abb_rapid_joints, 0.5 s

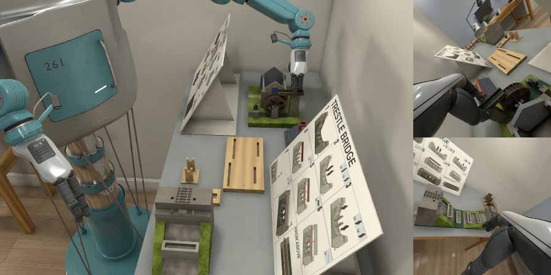R joints 34 39 -37 137 27 -104 53, 405 -188 237, 0 0 -100, 100 0 0, 96, tips 15 -12 123, 21 106 124, 4 106 125. L joints 63 73 -92 43 152 -63 -104, 396 594 119, 3 -1 -100, -66 75 -3, 6, tips 15 -32 124, 16 -61 126, 7 -44 63. Torso joints 412. Base. Camera 955 -299 768, -58 51 -63, 69 73 -4
T_ROB_R: MoveAbsJ [33.8,39.0,-36.8,136.6,26.5,-103.9,53.2], vmax, fine, tool0;
T_ROB_R: g_MoveTo 96.0;
T_ROB_R: Set_thumb [15.0,-12.0,123.1];
T_ROB_R: Set_index [21.2,105.6,124.3];
T_ROB_R: Set_middle [4.0,106.3,125.3];
T_ROB_L: MoveAbsJ [62.8,73.1,-92.3,43.4,151.9,-63.2,-103.5], vmax, fine, tool0;
T_ROB_L: g_MoveTo 5.8;
T_ROB_L: Set_thumb [15.4,-31.8,124.5];
T_ROB_L: Set_index [15.7,-61.1,125.5];
T_ROB_L: Set_middle [6.8,-44.2,63.0];
Set_torso [412.4];
Set_base [0.0,0.0,0.0];

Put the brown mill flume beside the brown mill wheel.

T_ROB_R: MoveAbsJ [34.1,38.9,-36.8,136.6,26.7,-104.2,53.2], vmax, fine, tool0;
T_ROB_L: MoveAbsJ [58.9,72.8,-85.9,43.0,148.8,-63.8,-102.7], vmax, fine, tool0;
T_ROB_L: g_MoveTo 6.3;
T_ROB_L: Set_thumb [15.5,-30.7,124.5];
T_ROB_L: Set_index [15.7,-62.2,125.6];
T_ROB_L: Set_middle [6.7,-44.2,62.9];
Set_torso [411.3];
